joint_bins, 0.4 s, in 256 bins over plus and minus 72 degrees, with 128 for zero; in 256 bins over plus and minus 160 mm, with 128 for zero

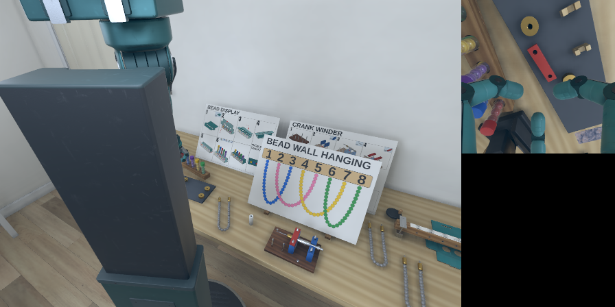R joints -30 19 79 -38 -105 -80, 455 145 80, 3 4 -100, -23 97 3, 41, tips 0 -29 137, 25 14 136, -25 15 137. Torso joints 840. Base. Camera -426 -240 738, 83 10 -56, 10 -99 -3

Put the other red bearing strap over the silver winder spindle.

126 130 112 128 135 134 70 128 128 128 128 128 128 128 128 128 128 128 128 128
